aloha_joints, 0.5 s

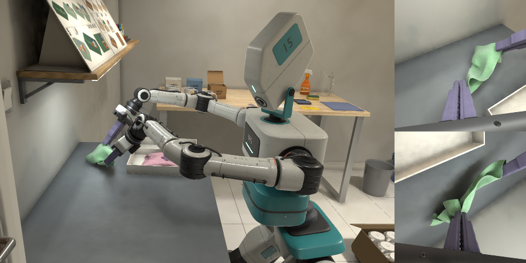R joints 94 52 -83 71 96 -60 -129, 690 -313 88, 57 31 -76, 36 74 57, 3. L joints 93 -5 -86 59 65 -58 46, 657 -160 74, 58 -37 -72, -43 -89 11, 2. Torso joints 194. Base. Camera 451 1064 632, -10 -94 -33, -99 9 5
[1.619, -0.086, -1.493, 1.025, 1.138, -1.017, 0.811, 0.02, 1.636, 0.903, -1.456, 1.240, 1.675, -1.044, -2.246, 0.02, 0.194, 0.000, 0.000, 0.000]

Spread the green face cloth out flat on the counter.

[1.677, 0.040, -1.457, 1.171, 1.179, -1.145, 1.126, 0.02, 1.728, 0.873, -1.508, 1.414, 1.549, -1.064, -1.727, 0.03, 0.195, 0.000, 0.000, 0.000]
